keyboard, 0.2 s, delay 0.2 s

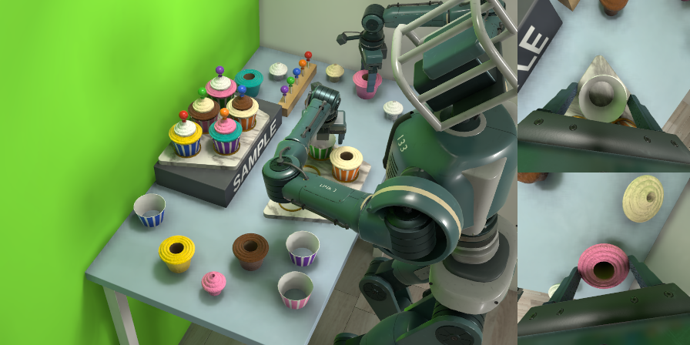R 300 1319 1667, 0 100 0, -8 0 100, 84. L 148 1319 1407, 2 94 34, 100 0 -6, 90. Base. Camera 1381, -1 72 70, 100 2 0

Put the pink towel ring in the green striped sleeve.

R> a3 r15 s6 x3 L> a1 r18 s4
